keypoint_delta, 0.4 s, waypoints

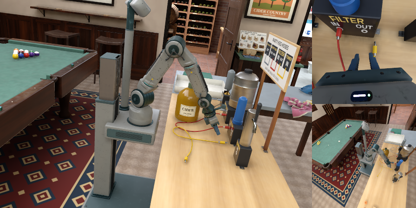R 451 737 1421, 50 86 4, 8 0 -100, 30. Base. Camera 797, 4 39 92, 99 -11 0

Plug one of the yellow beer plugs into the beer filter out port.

R520510476506500489496500488 B500500500
